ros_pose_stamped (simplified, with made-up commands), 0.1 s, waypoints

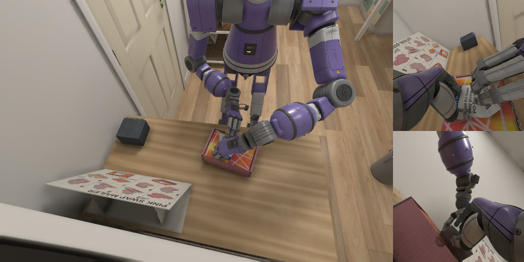R 407 -24 101, 88 -10 -46, 47 29 83, 23, tips 15 26 123, 21 64 125, 4 64 125, -12 63 121. L 474 -40 80, -9 -8 -99, -31 95 -5, 41, tips 17 -17 124, 21 -71 125, 4 -74 124, -13 -72 122. Base. Camera 830 -5 828, -50 -20 -84, -23 97 -10
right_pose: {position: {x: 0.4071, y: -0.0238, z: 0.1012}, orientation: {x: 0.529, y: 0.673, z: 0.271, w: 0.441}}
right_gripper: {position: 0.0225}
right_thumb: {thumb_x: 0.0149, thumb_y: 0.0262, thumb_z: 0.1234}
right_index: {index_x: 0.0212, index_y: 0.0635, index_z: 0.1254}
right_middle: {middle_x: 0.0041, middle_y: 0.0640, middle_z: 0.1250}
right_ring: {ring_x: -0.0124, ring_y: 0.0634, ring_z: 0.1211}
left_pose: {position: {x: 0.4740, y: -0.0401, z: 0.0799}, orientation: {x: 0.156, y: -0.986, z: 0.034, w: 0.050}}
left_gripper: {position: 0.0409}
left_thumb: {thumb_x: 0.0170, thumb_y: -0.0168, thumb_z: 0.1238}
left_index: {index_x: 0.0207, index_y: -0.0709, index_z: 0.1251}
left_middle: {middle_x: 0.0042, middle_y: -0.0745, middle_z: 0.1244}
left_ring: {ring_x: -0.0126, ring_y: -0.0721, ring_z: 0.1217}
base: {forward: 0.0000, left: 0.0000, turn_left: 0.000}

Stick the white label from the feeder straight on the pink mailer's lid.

right_pose: {position: {x: 0.4042, y: -0.0250, z: 0.1019}, orientation: {x: 0.537, y: 0.682, z: 0.260, w: 0.423}}
right_gripper: {position: 0.0241}
right_thumb: {thumb_x: 0.0143, thumb_y: 0.0254, thumb_z: 0.1231}
right_index: {index_x: 0.0212, index_y: 0.0630, index_z: 0.1255}
right_middle: {middle_x: 0.0041, middle_y: 0.0641, middle_z: 0.1249}
right_ring: {ring_x: -0.0127, ring_y: 0.0644, ring_z: 0.1211}
left_pose: {position: {x: 0.4713, y: -0.0381, z: 0.0644}, orientation: {x: 0.155, y: -0.986, z: 0.036, w: 0.049}}
left_gripper: {position: 0.0249}
left_thumb: {thumb_x: 0.0160, thumb_y: -0.0269, thumb_z: 0.1238}
left_index: {index_x: 0.0207, index_y: -0.0699, index_z: 0.1251}
left_middle: {middle_x: 0.0041, middle_y: -0.0723, middle_z: 0.1250}
left_ring: {ring_x: -0.0126, ring_y: -0.0682, ring_z: 0.1217}
base: {forward: 0.0000, left: 0.0002, turn_left: 0.000}
